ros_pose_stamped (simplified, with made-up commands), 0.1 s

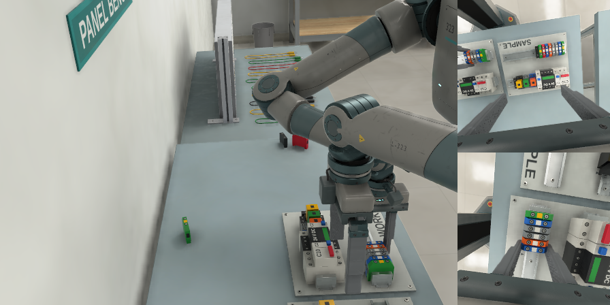R 307 27 39, 0 0 -100, 99 -17 0, 55. L 483 275 247, 0 0 -100, 17 98 0, 128. Base. Camera 766 928 834, -13 -87 -47, -98 18 -6
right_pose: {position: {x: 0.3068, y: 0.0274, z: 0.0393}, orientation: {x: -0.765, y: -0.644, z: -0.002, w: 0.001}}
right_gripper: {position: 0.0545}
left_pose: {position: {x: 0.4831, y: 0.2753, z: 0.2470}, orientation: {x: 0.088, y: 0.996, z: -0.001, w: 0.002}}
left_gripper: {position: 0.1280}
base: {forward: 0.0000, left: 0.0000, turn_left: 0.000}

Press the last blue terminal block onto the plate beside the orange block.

right_pose: {position: {x: 0.3069, y: 0.0267, z: 0.0356}, orientation: {x: -0.766, y: -0.643, z: 0.002, w: -0.001}}
right_gripper: {position: 0.0446}
left_pose: {position: {x: 0.4835, y: 0.2754, z: 0.2468}, orientation: {x: 0.088, y: 0.996, z: -0.001, w: 0.002}}
base: {forward: 0.0000, left: -0.0001, turn_left: 0.000}
